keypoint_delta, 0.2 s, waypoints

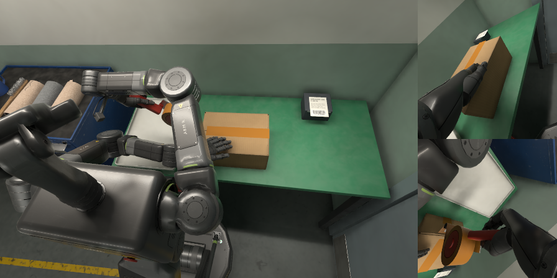R -310 655 592, 86 50 12, -49 73 48, 13, tips 13 29 124, 22 58 125, 4 56 123, -14 22 91, -14 29 78. L -88 834 415, 8 100 6, -80 9 -60, 30, tips 55 -104 74, 26 -143 97, 5 -154 101, -18 -146 95, -40 -123 85. Base. Camera 945, -10 84 53, 99 12 0

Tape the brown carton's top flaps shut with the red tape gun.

R514487498495507505509488493t505536483i497475488m501496498r499497495l501501499 L501507502505497504480503486i500500500m499515515r501502503l500500499 B500500500
